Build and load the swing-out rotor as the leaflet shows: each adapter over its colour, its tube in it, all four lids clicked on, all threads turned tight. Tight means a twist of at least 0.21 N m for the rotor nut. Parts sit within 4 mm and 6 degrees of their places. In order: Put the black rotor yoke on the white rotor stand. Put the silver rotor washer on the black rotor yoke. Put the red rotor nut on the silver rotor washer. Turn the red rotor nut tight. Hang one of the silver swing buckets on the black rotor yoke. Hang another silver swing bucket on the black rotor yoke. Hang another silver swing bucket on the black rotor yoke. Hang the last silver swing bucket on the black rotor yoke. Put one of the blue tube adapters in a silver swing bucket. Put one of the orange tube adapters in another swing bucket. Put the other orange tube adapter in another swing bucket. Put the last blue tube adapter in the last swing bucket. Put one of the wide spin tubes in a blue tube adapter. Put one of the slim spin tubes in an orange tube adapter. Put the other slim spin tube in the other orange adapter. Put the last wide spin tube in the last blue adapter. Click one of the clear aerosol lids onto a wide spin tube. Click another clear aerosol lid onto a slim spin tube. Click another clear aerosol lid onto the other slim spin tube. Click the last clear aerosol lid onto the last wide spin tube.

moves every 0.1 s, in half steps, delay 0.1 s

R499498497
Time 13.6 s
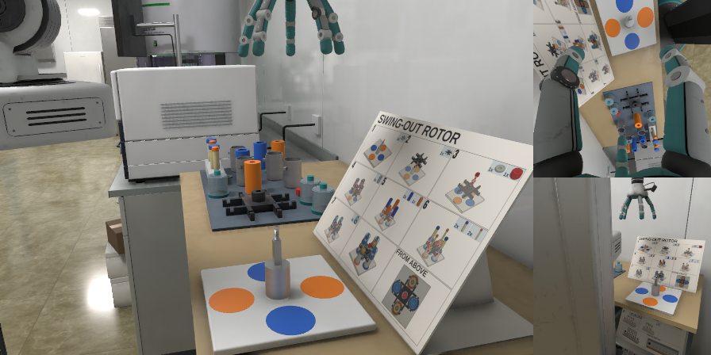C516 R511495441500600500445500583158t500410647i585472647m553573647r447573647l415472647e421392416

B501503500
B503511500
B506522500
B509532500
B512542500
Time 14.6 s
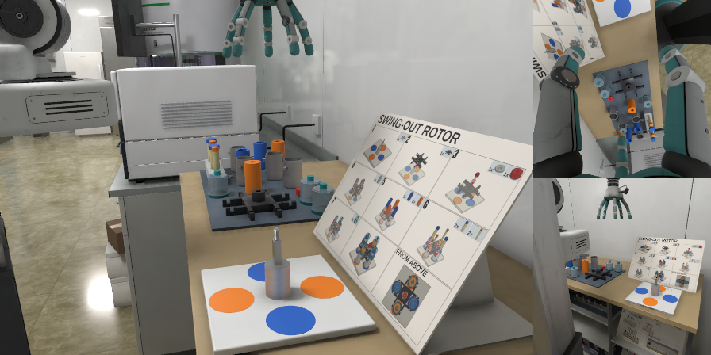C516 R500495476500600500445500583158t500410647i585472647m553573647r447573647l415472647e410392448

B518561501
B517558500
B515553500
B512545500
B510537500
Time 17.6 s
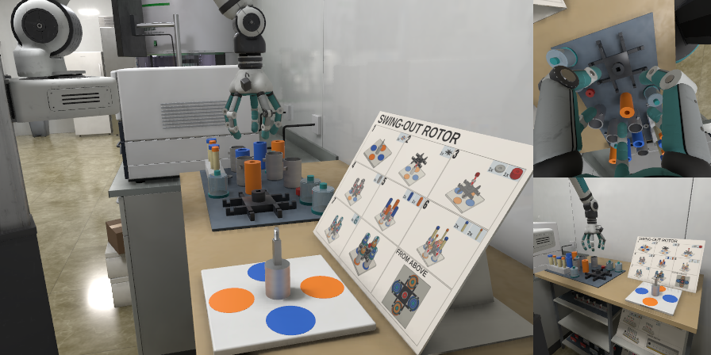C516 R491544511500600500448500585090t500441647i548484647m529540647r471540647l452484647e425402498

R502570490t500509500i489504500m493490500r507490500l511504500
R503568488501502498500t500510500i489504500m493490500r507490500l511504500
R503568488t500511500i489503500m497495500r503495500l511503500
R504568491t500511499i494502499m496495499r504495499l506502499
R503566493498502499500t500511499i495501499m497496499r503496499l505501499
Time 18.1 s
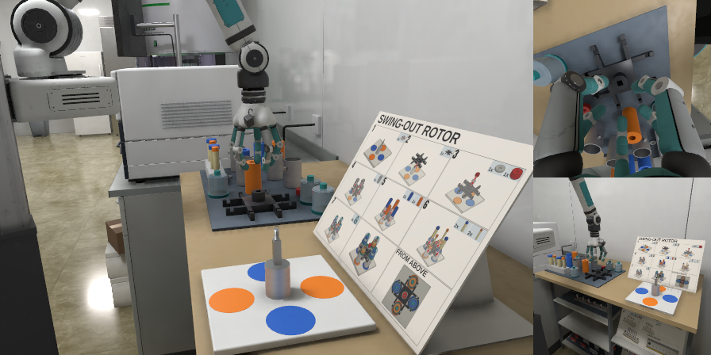C516 R492563509500600500449499586060t500457647i533490647m521528647r479528647l467490647e439412500

R500554494t500511500
R500540496t500503499i493502498m496495498r504495498l507502498
R500520496t500512495i480507491m488483491r512483491l520507491
Rt500502500i500500501m500500501r500500501l500500501
R498498499t500504499i497501499m498498499r502498499l503501499
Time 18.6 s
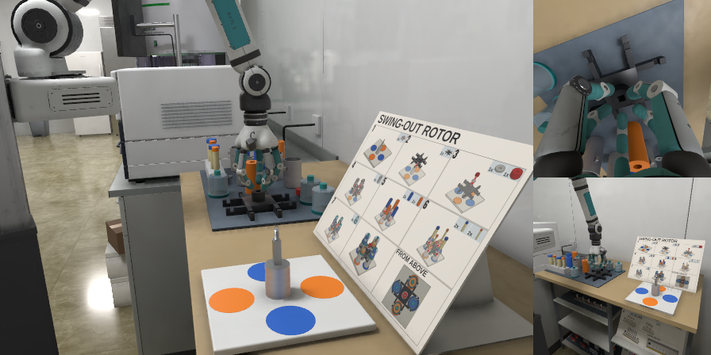C516 R493575508500600500450500587031t500471644i519494642m512517642r488517642l481494642e448421501

Rt500510496i491503495m494492495r506492495l509503495
Rt500499501i507498502m504505502r496505502l494498502
Rt500496503
Ri512496505
R497496497m504505502r496505502l494498502
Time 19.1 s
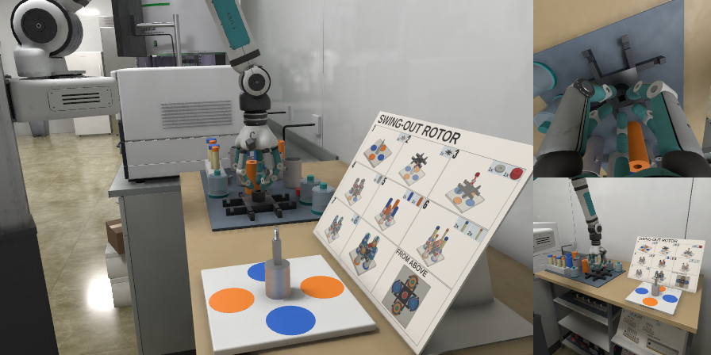C516 R493575508500600500450500587039t500471646i526492645m516521645r484521645l475492645e448421501

hold
R498498499
hold
hold
R500514500
R500530500t500502499i499500500m499499500r501499500l501500500
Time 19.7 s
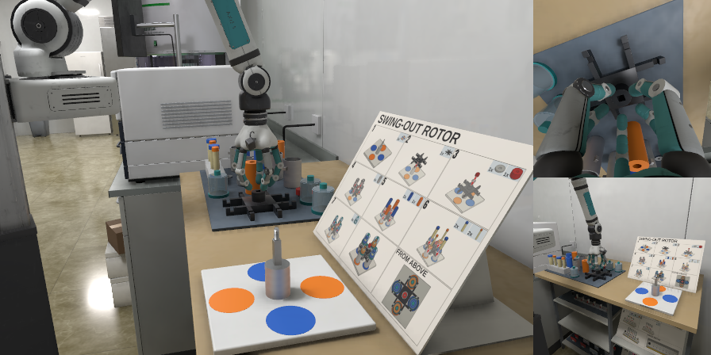C516 R493575508500600500450500587045t500470647i528491646m518524646r482524646l471491646e448420501

R500534500502500501500t500506499i496501500m497496500r503496500l504501500
R500526500t500505500
R498512499t500504500i496501500m497496500r503496500l504501500
R498502499501500498500t500504500i496501500m497496500r503496500l504502500
Rt500504500i496501500m497496500r503496500l504502500
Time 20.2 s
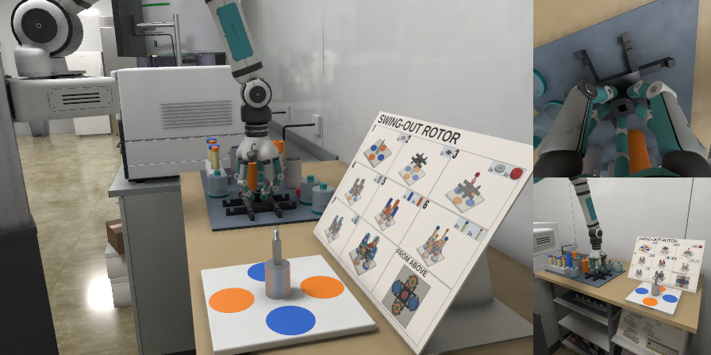C516 R493582508500600500450499587034t500475646i525492646m515520646r485520646l475492646e453426501

Rt500502500i496501500m499498500r503496500l504502500
Ri499501499m499498499r501499499l502500499
Rt500510495i486505493m490487492r509488492l515504492
R499496497t500520488i474509483m483477482r516478482l527508482
R498478495t500526484i467511476m478471475r521472476l534511476
R498458488r520473476l533511476
R502444464t500524485i468509477m479472476r520473477
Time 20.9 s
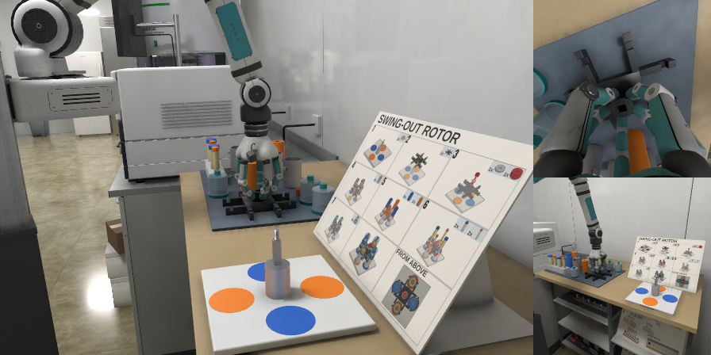C516 R493579508500600501450500587027t500479646i521494645m513518646r487517645l479493646e450423500

R505438437l532510477
R506446418
R508456408
R508466404
R508468402
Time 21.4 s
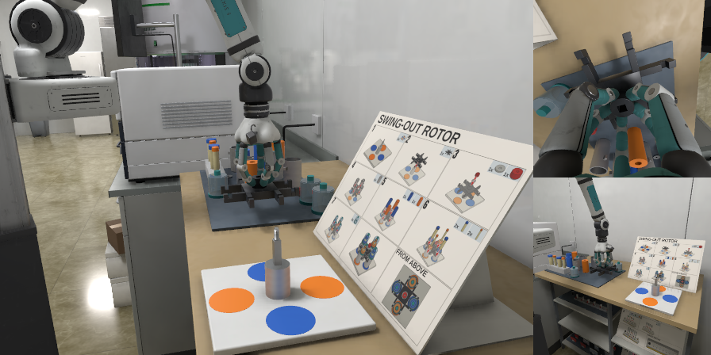C516 R494567491500600501450499587027t500479646i521494645m513518646r487517645l479493646e444416490

R506472401
R508472402
R508472402i468508477
R506472401
R506472401
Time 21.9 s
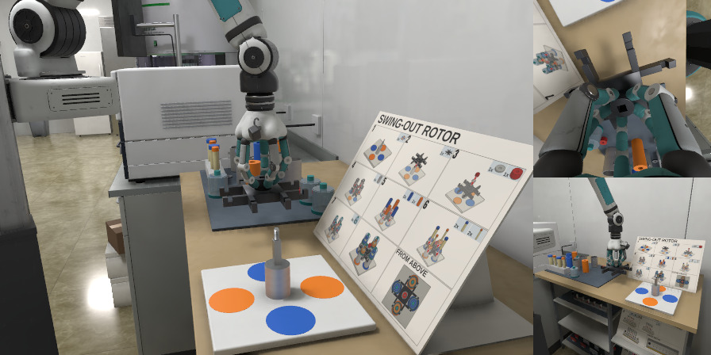C516 R497560463500600501450499587027t500479646i521494645m513518646r487517645l479493646e441414476

R506472403
R506472403
R506470403
R506470403
R506472403i468507477m479473476r521474477l532511477
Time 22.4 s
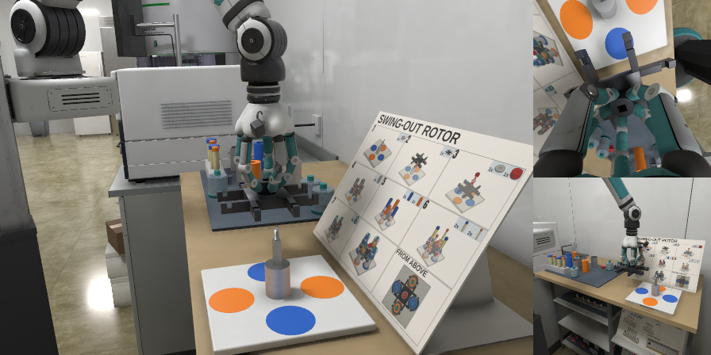C516 R499554436500600501450499587027t500479646i521494645m513517646r487517645l479493646e438415464

R506474403500500500500
R508476404
R506482412
R504490424
R501502444
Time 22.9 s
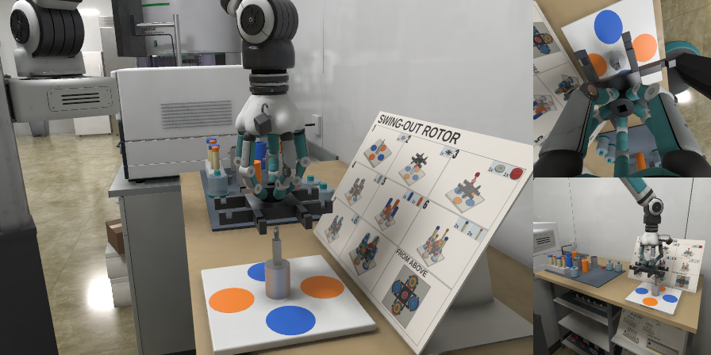C516 R501549409500600502450499587027t500479646i521494645m513517646r488517645l479493646e437420453

R502510464
R500506485
hold
hold
hold
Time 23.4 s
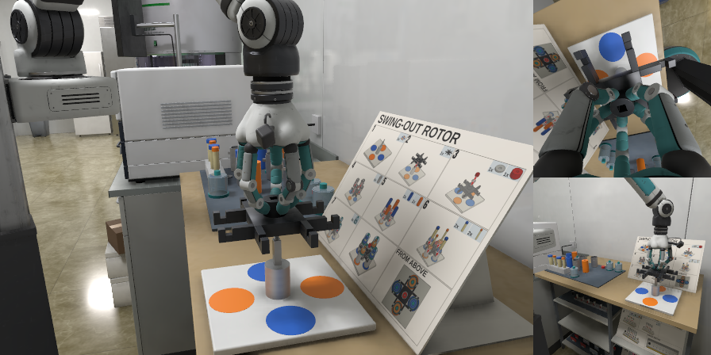C516 R502551400500600501450499587027t500479646i521494645m513517646r488517645l479493646e438424448

hold
hold
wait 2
R500502504499500497500i467506477m478473476l532509477
R502508505
R501512503498500499500
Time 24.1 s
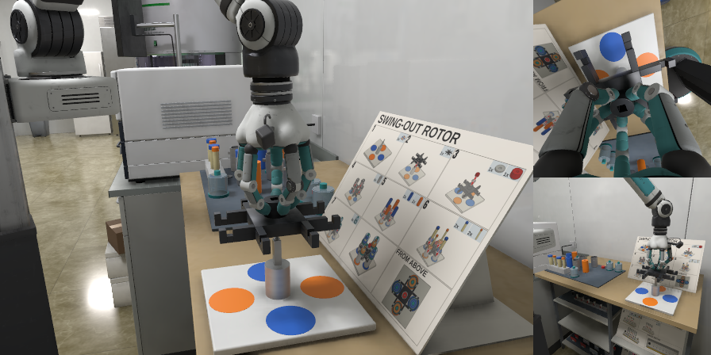C516 R502552401501600501450500587027t500478646i521493645m513517646r488517645l479493646e438424448

R499512502
R497510501
R497508501
R497506501
R497506501
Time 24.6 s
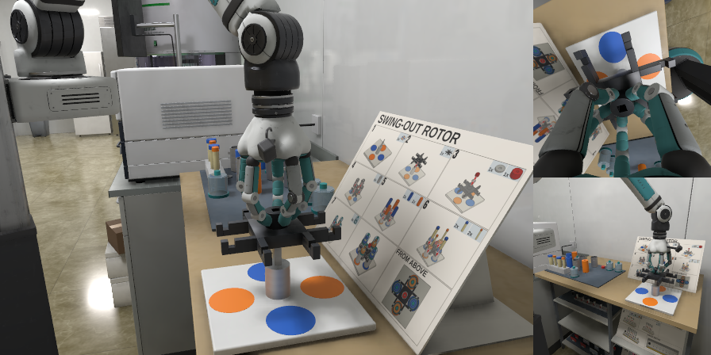C516 R502556401501600500450500587027t500478646i521493645m513517646r488517645l479493646e440427447

R497502501
hold
hold
R497508501
R497524501
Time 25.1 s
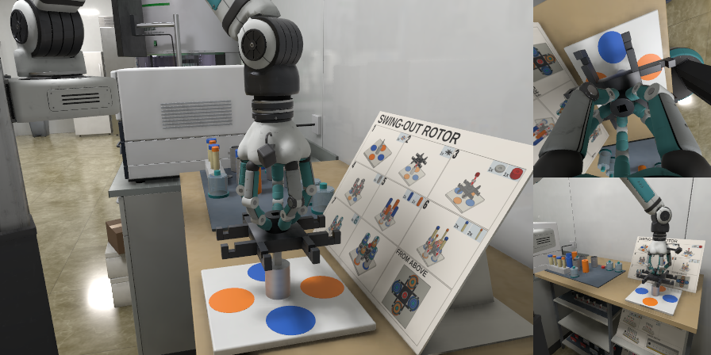C516 R502559401501600500450500587027t500478646i521493645m513517646r488517645l479493646e441428447

R499532502
R499534502t500519489i474506484m482479483r516480484l525508484
R497526501t500507497i490502496m493492496r506493496l509503496
R497516501t500499500i500500501m500500501r500500501l500500501
Ri500499500m500501500r500501500l499500500
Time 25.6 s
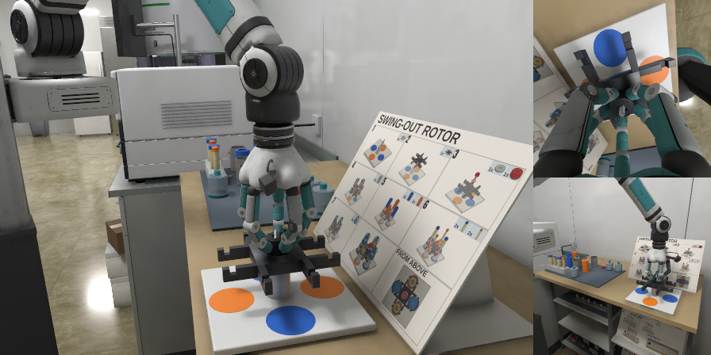C516 R502567401501600500450500587029t500478646i522493646m514518647r487518646l478493646e443433445

Rt500499499i500499499m500500499r500500499
Rt500500499i500500499m500500499r500500499l500500499
Rt500498499i502499499m501502499r499502499l498499499
Rt500495500i505498500m503505500r496505500l495498500
Rt500494501i507498500m504507500r496506500l494498500
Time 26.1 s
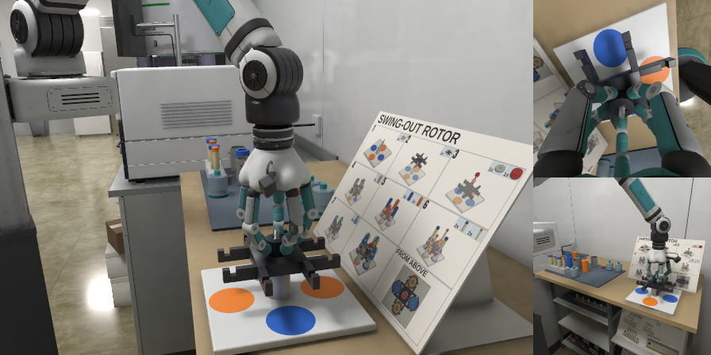C516 R502567401501600500450500587034t500475645i524492646m515520646r486519646l475492646e443433445

R497494501t500497501i504499501m502503501r498504501l497499501
R497476501t500496501i504499501m502504501r497504501l496499501
R498454506t500494500i506498500m503505500r496505500l494498500
R495442528500506500500t500494500i505498500r496505500
R491440557500512500500
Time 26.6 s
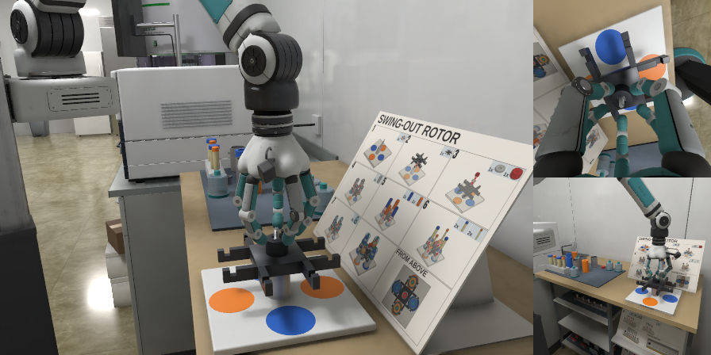C516 R502561402501600500451501587050t500467647i532490646m519527647r481526646l468490647e442430446

R487456583500518500500
R485476598500522500500
R485490604502524501500
R484496606502524501500
R484498606502524501500
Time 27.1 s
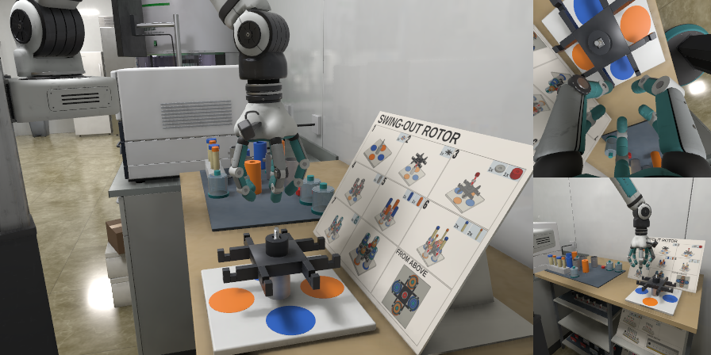C516 R499553426501600500468501595056t500464646i534489646m521529646r479529646l465489646e437417459

R484498606500524500500
R484500606500524500500
R484500606502524501500
R485500604502524501500
R485500604502524501500
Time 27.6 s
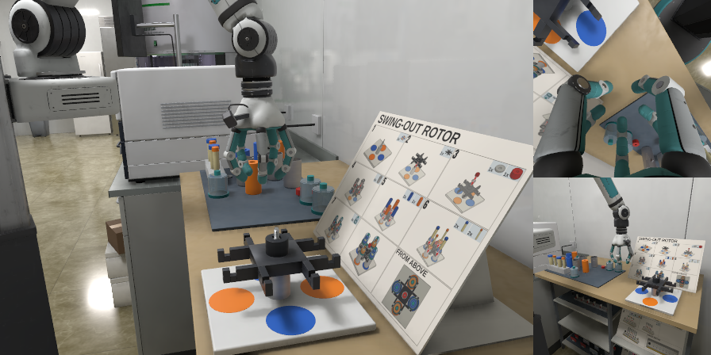C516 R495553456501600499491501600056t500464646i534489646m521529646r479529646l465489646e436410473

R484500606502524501500
R484500606501524498500
R485500604501522498500
R485500604502522501500
R485500604502524501500
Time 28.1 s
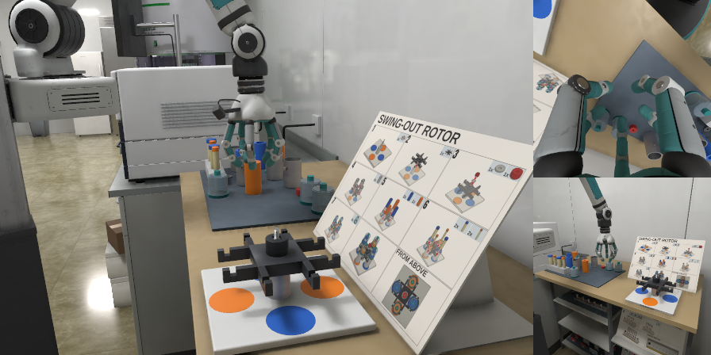C516 R491554488501600499516501599056t500464646i534489646m521529646r479529646l465489646e434407489

R483500603502524501500
R485500604502524501500
R485500604503524499500
R485500604503524499500
R485500604502524501500
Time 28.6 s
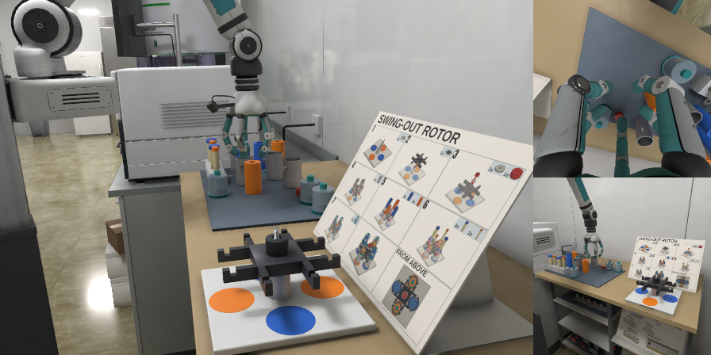C516 R488554514501600499536501593056t500464646i534489646m521529646r479529646l465489646e433407500

R485500604502524501500
R486500602502524501500
R486500602502524501500
R486502602502524501500
R485500604502524501500
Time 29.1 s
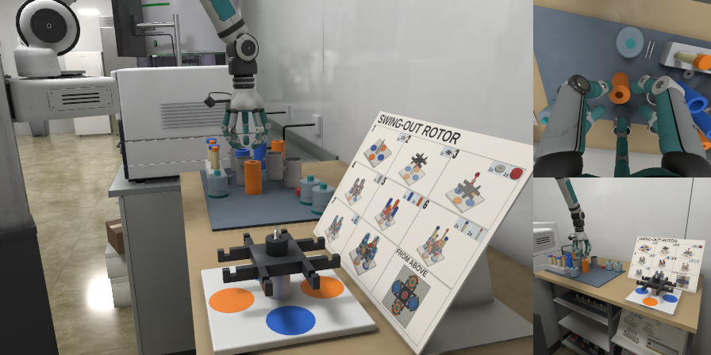C516 R484555543500600499556501583056t500464646i534489646m521529646r479529646l465489646e431409514

R486500602503524499500
R486502602503524499500
R486506600502524501500
R488510592502522501500
R489514580502518501500
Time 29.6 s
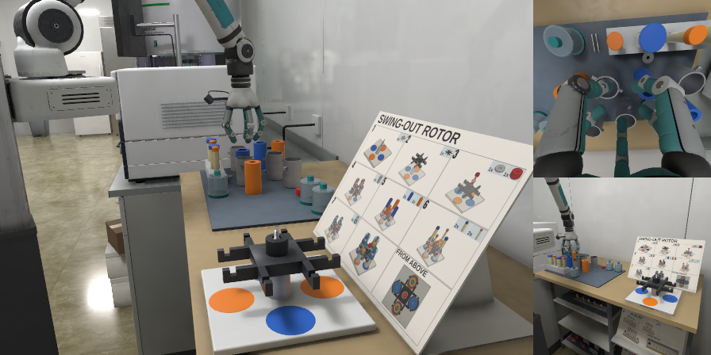C516 R481557575500600499575501566056t500464646i534489646m521529646r479529646l465489646e430417531

R490518554502512501500
R495522533503508499500
R498514514
hold
R499498497500500500500
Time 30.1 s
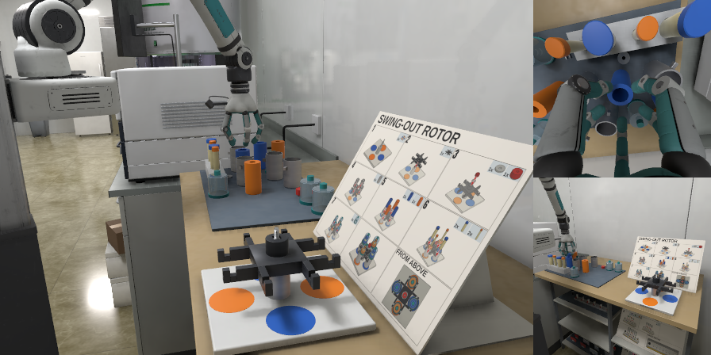C516 R479561584500600500579500561056t500464646i534489646m521529646r479529646l465489646e431422537

hold
hold
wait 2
R500498494
R501498492
hold
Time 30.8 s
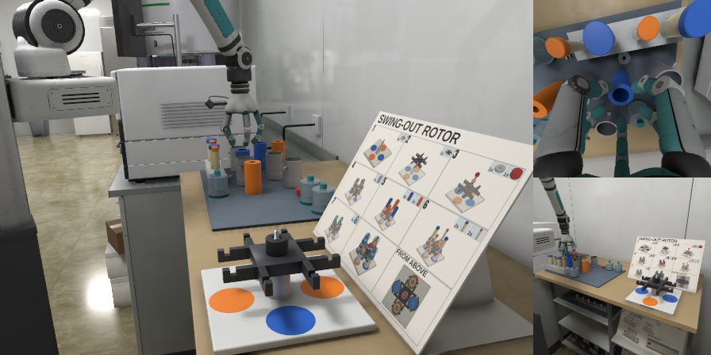C516 R479561584500600499580500561056t500464646i534489646m521529646r479529646l465489646e431422537

hold
hold
R497514497
R497530497t500501500i499500500m500499500r501499500l501500500
R497534497t500505500i496501500m498496500r503497500l504501500
R497526497502500501500
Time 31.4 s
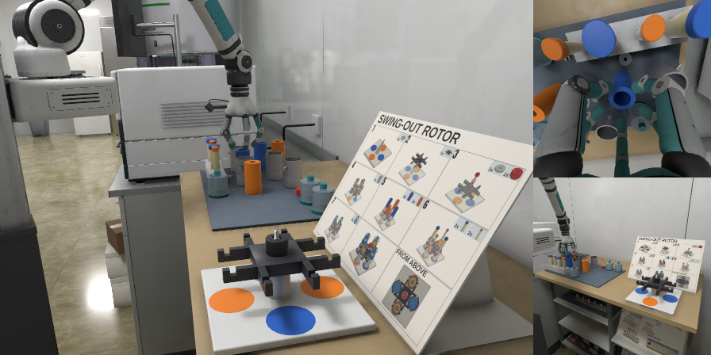C516 R479565583500600499580500561056t500464646i534489646m521529646r479529646l465489646e432424538

R497512497t500505500i496502500m497497500r502496500l504501500
R499502497t500505500i496502500m497497500r502496500l504502500
Rt500505500i496502500m497497500r502496500l504502500
Rt500505500i496501500m498496500r501499500l504502500
Rt500499500i496501500m501500500r500501500l499500500
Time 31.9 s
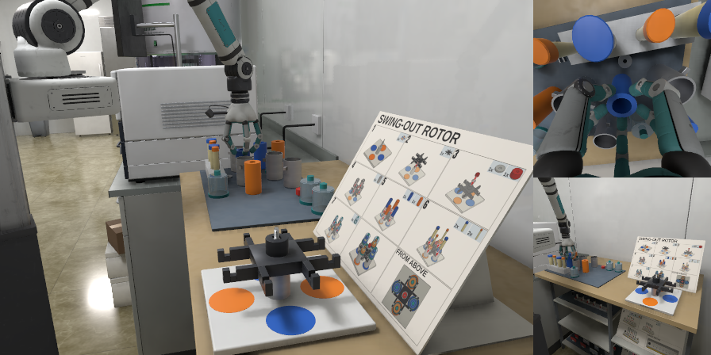C516 R479568583500600500579500561044t500471647i528491646m518525647r482525647l470490647e434426539

Ri495501500
Rt500506498i495501498m496494498r504494498l507502498
Rt500513495i487504493m490487493r510486493l516505493
Rt500518492i479507488m486481489r514480489l524507489
Rt500517492i479507488m486481488r514480488l524507488
hold
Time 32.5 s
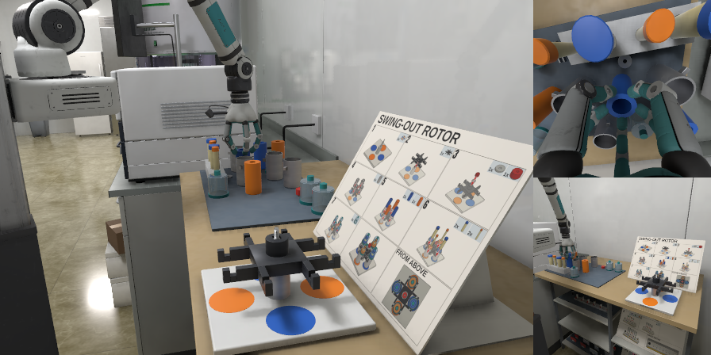C516 R479568583500600500580500561041t500473646i525492646m517523646r482524646l471491646e434426539

Rm486482489
Ri480506489
R499494497
R499476497
R499454497
R499428497
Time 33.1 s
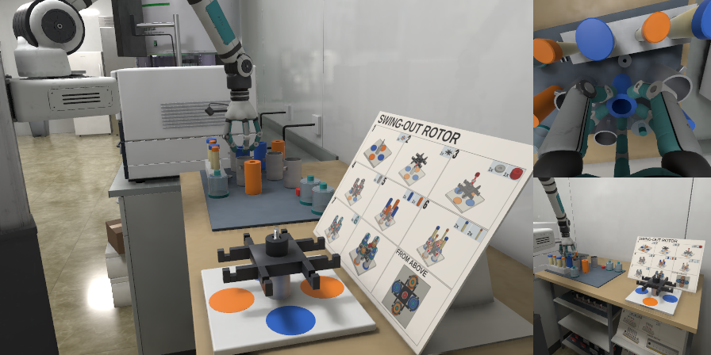C516 R479565583500600500580500561040t500473646i525492646m517522646r482524646l472491646e433425538

R500410494
R501408477500506500500
R502418453500514500500
R505440426500522500500r515481489
R505464405499528502500
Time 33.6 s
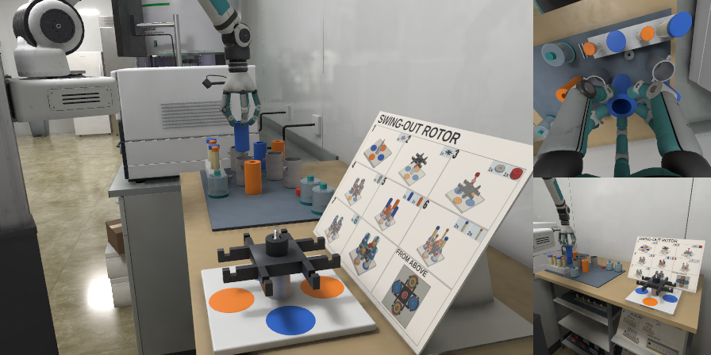C516 R479543577500600501584499555040t500473646i525492646m517522646r482524646l472491646e425412528

R504484396499532502500
R505492394500534500500
R503494393500532500500
R504496391498532499500
R504500391497532501500
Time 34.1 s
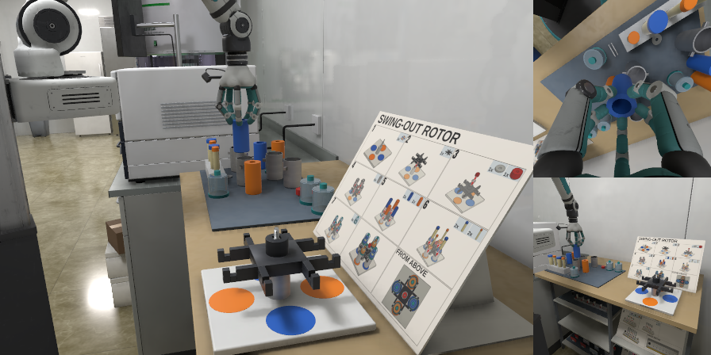C516 R480540548500600501596500527040t500473646i525492646m517522646r483524646l472492646e421403513

R505502394499532502500
R504508396500532500500t500517492i481506490l523505488
R504520402498530499500
R502552432498522499500
R501582466498510499500
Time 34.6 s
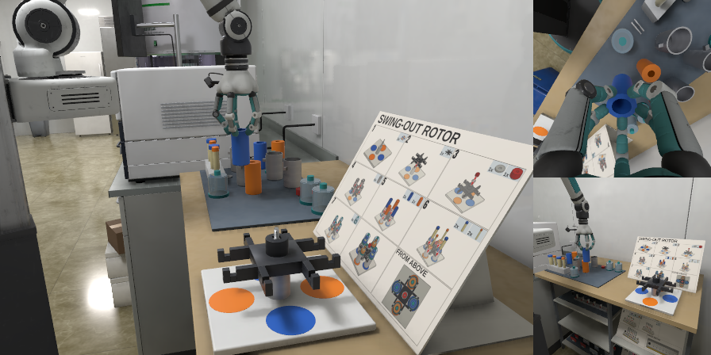C516 R482544521500600501600500498040t500473646i525492646m517522646r483524646l472491646e421401502

R498590488
R498582499
R497564501500500500500
R496544498t500513494i486505493m489487492r512486492l518504492
R499524497t500504498i495502498m496495498r504495498l506501498
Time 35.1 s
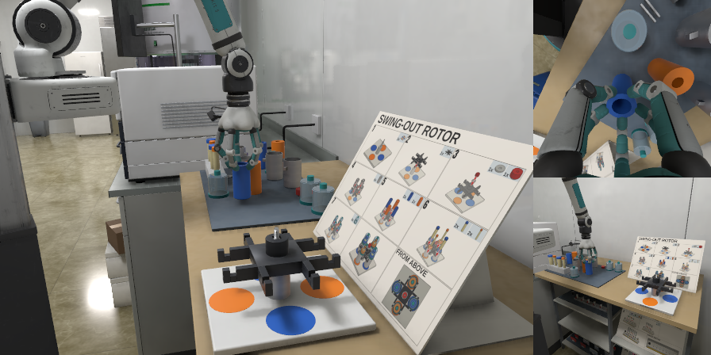C516 R482566519499600500600501495040t500473646i525492646m517522646r483524646l472491646e437411505

R499512497t500499500i501500500m501500500r499500500l499500500
hold
Rm500501500r500501500
R498498499t500499500i500500499m500501500r500501500l500500499
Rt500497500i502499500m501502500r499502500l498499500
Rt500492500i507498500m504506500r496505500l494497500
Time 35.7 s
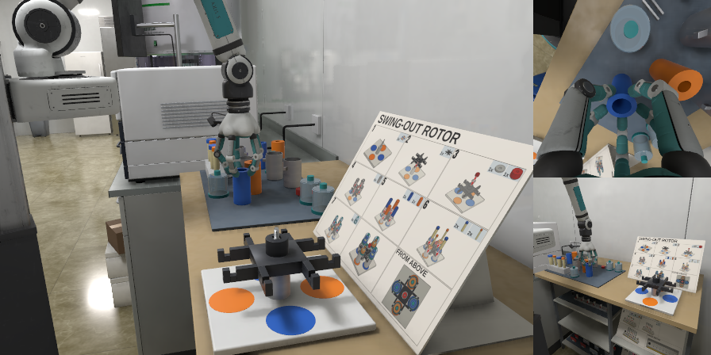C516 R482568519499600500600501495046t500471647i527491646m519524647r481526647l469491646e440414506

Ri507498501m503505500
Rt500496500m502503500r498502500l497499500
Rm500501500l501500500
Rr501499500l501500500
R498500499
hold
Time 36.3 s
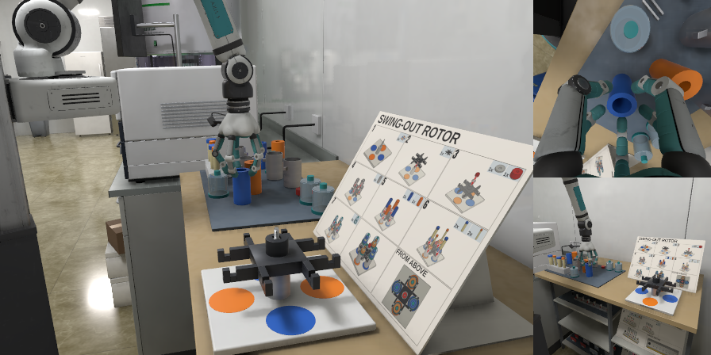C516 R482568519499600500600501495057t500464647i534489647m521529647r478530647l466489647e440414506

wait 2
Rt500497501i505498501m501502501r499502501l496499501
Rt500485504i517495503m509513504r491512504l482494503
Rt500468504i545485502m519526504r480528504l453485501
Rt500458501i562480490m527538500r473536500l431478486
Rt500463497i556482484m522530497r477531496l447483485
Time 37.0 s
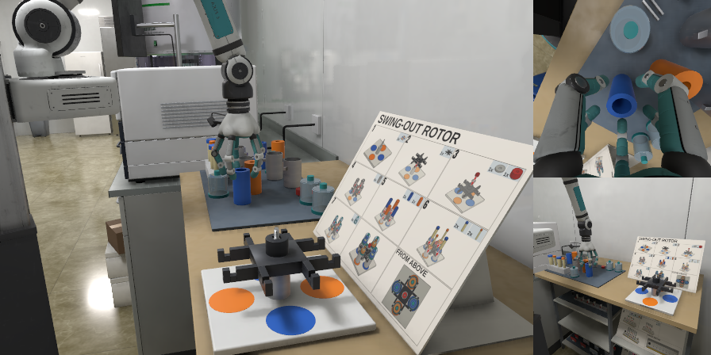C516 R481568519499600500600501495099t500442651i562480651m533546651r466547652l436479651e440414506

Rt500477496i533489484m515521495r486520495
Rt500487496i514495491l489496492
Ri510497492m503504498r497504498l490497491
Rt500498499i508497493
R498494510502500501500t500507500m498497500r501498500
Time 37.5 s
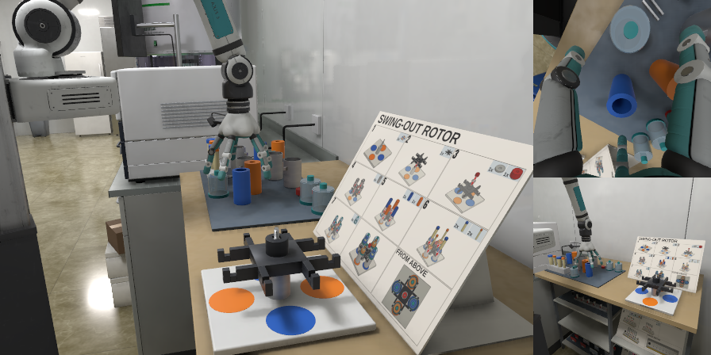C516 R481568519499600500600501495158t500409647i607465634m552572647r448572647l391465633e440414506

R499488530506502502500t500511500m496495500r504495500
R499480549512504503500t500512500m495492500r506492500
R498472566516504504500t500510500m494492500r506491500
R497468579519504506500t500507500m494492500r506491500
R500466584522504505500t500505500m494491500r506491500
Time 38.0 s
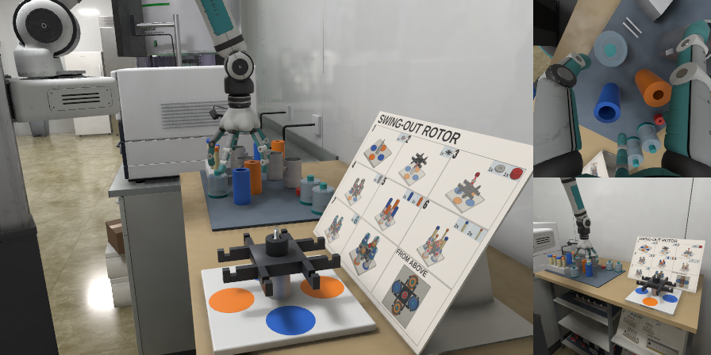C516 R481565529497600508600503493142t500423647i609464632m547564647r453564647l391465633e438412509

R500466584524504504500t500504500m494491500r507491500
R498464584525504502500t500505500m494491500r507491500
R499464582525504502500t500506500m493491500r507491500
R498464584528506501500t500507500m493491500r506491500
R499464582529506499500t500508500m493491500r507491500
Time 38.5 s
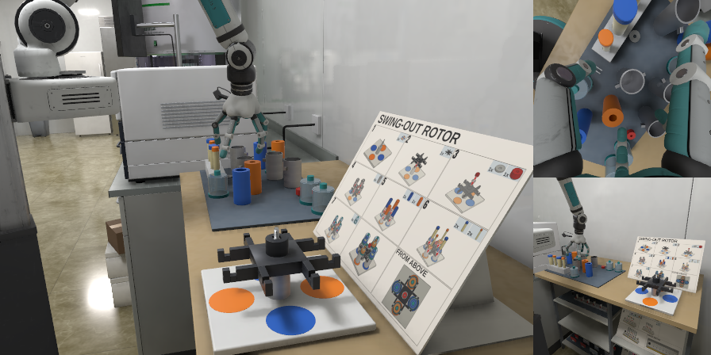C516 R481555553495596528599508490115t500431647i609464633m538551647r463551647l391465633e433410512

R498464577528504496500t500508500m493491500r507491500
R498466573528504494500t500508500m493491500r507491500
R495468569529504493500t500508500m493490498r507490497
R495470563527506492500t500509500m493490493r507490493
R494472556528506490500t500510499m493490489r507490489
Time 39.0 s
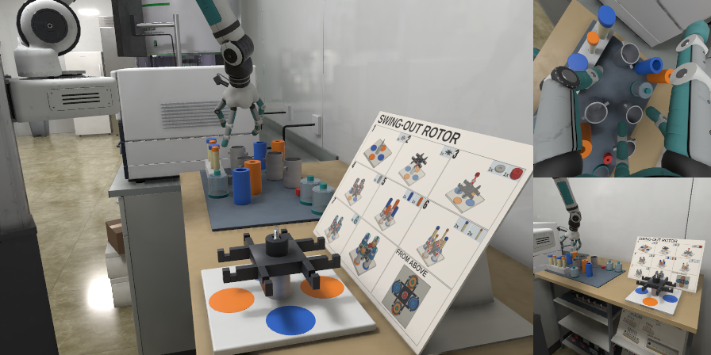C516 R481546576500586552599507488084t500443647i609464633m527538647r473538646l391465633e430409515

R492476551526504489500t500510499m494491488r506491488
R490478550524504488500t500511495m494492492r506492492
R489484547525504487500t500511492m494492496r506492496
R488492540526504485500t500511489m494491499r506491499
R489502532524506484500t500510490m494491499r507491499
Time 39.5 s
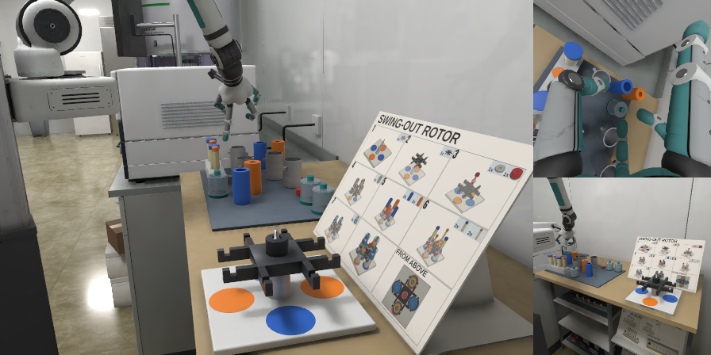C516 R479540592511571570599500484050t500460642i609464633m517524633r483524633l391465633e427409519

R489512526523506486500t500510494m493491500r506491500
R492532520518504488500t500509498m496496500r503496500
R496556520t500507499m497496500r503496500
R498562516t500506500
R499552508t500506500
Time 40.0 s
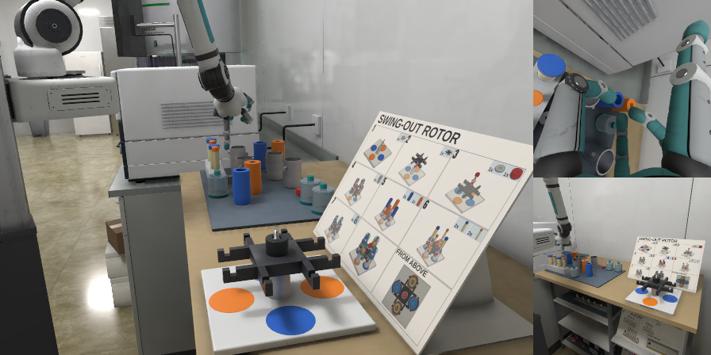C516 R477547600521557579598492480024t500475633i609464633m510514633r490514633l391465633e433417527

R498532499t500505500
Rt500505500
Rt500501500
Rt500503498i503499497m498498498r502498498l497499497
R499500497t500502500i504499496m500500499r500501500l496498496
